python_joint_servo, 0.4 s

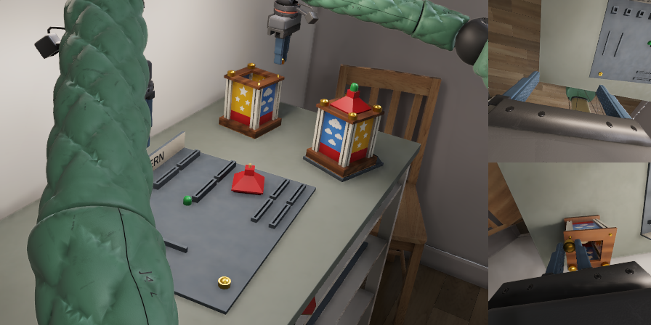R joints 108 54 -98 74 -81 99 -162, 889 -517 206, 0 0 -100, -5 100 0, 21. L joints 118 59 -90 105 110 -109 49, 687 361 340, 0 0 -100, 0 -100 0, 110. Torso joints 531. Base. Camera 216 852 709, 42 -77 -48, -85 -52 8
right.servo_j([1.891, 0.936, -1.711, 1.297, -1.422, 1.723, -2.829])
right.gripper.move(0.021)
left.servo_j([2.065, 1.036, -1.573, 1.825, 1.928, -1.906, 0.850])
left.gripper.move(0.110)
torso.move(0.531)
base.move(0.000, 0.000, 0.000)

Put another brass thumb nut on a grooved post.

right.servo_j([1.887, 0.936, -1.711, 1.297, -1.423, 1.720, -2.829])
right.gripper.move(0.016)
